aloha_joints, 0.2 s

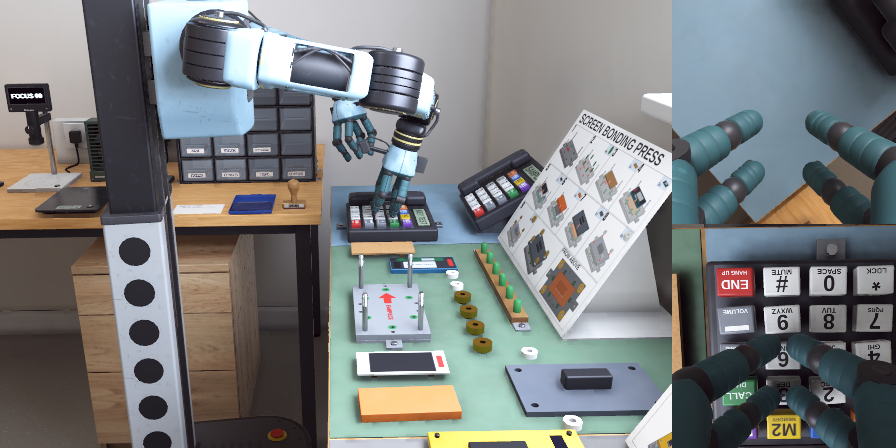R joints 80 12 -102 83 99 -78 -13, 383 15 58, -29 4 -96, 13 99 0, 3, tips 19 -9 131, 19 9 131, -19 9 130, -19 -10 130. L joints 98 92 -115 132 -100 59 -97, 372 287 112, 21 -23 -95, -74 -68 0, 25, tips 19 20 131, 19 -21 131, -19 -21 131, -19 20 131. Torso joints 715. Base. Camera 110 -1344 501, 12 94 -33, 99 -13 -2
[1.708, 1.605, -2.014, 2.304, -1.745, 1.037, -1.690, 0.22, 0.019, 0.020, 0.131, 0.019, -0.021, 0.131, -0.019, -0.021, 0.131, -0.019, 0.020, 0.131, 1.398, 0.214, -1.782, 1.457, 1.729, -1.363, -0.230, 0.02, 0.019, -0.009, 0.131, 0.019, 0.009, 0.131, -0.019, 0.009, 0.130, -0.019, -0.010, 0.130, 0.715, 0.000, 0.000, 0.000]

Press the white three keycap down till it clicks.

[1.711, 1.606, -2.011, 2.306, -1.741, 1.042, -1.689, 0.22, 0.019, 0.021, 0.132, 0.019, -0.021, 0.131, -0.019, -0.020, 0.131, -0.019, 0.021, 0.131, 1.402, 0.224, -1.767, 1.467, 1.745, -1.384, -0.233, 0.02, 0.019, -0.009, 0.131, 0.019, 0.009, 0.131, -0.019, 0.009, 0.131, -0.019, -0.009, 0.131, 0.714, 0.000, 0.000, 0.000]
